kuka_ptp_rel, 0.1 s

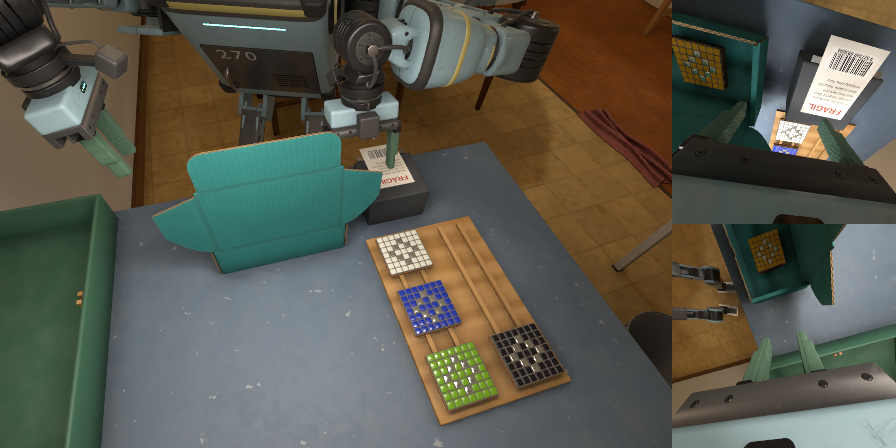R joints 148 18 -97 68 -59 92 -56, 583 -72 1031, -4 20 -98, 95 30 2, 35. L joints 131 58 -80 126 90 -100 88, 455 264 927, 20 8 -98, -36 93 0, 100. Torso joints 305. Base. Camera 938 259 1404, -59 -5 -81, -10 99 2

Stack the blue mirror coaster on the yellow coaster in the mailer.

L: PTP_REL {A1 -0.64, A2 3.76, A3 0.61, A4 -0.06, A5 -0.32, A6 0.26, A7 -3.86}
